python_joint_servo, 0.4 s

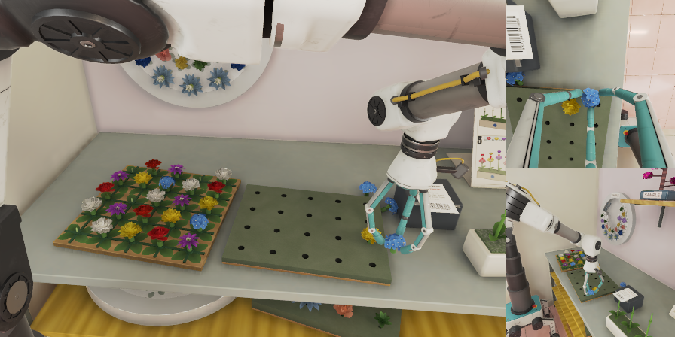R joints 50 86 -83 105 77 -59 -126, 382 -563 69, 0 0 -100, -86 52 1, 38, tips 0 -25 199, 22 12 199, -21 12 199. Torso joints 461. Base. Camera -250 -329 604, 85 7 -52, 9 -100 1
arm.servo_j([0.870, 1.504, -1.455, 1.841, 1.345, -1.025, -2.201])
arm.gripper.move(0.038)
arm.move_thumb(0.000, -0.025, 0.199)
arm.move_index(0.022, 0.012, 0.199)
arm.move_middle(-0.021, 0.012, 0.199)
torso.move(0.461)
base.move(0.000, 0.000, 0.000)

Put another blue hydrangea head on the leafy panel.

arm.servo_j([0.948, 1.464, -1.355, 1.974, 1.341, -1.228, -2.075])
arm.gripper.move(0.023)
arm.move_thumb(0.000, -0.023, 0.199)
arm.move_index(0.020, 0.011, 0.198)
arm.move_middle(-0.019, 0.011, 0.199)
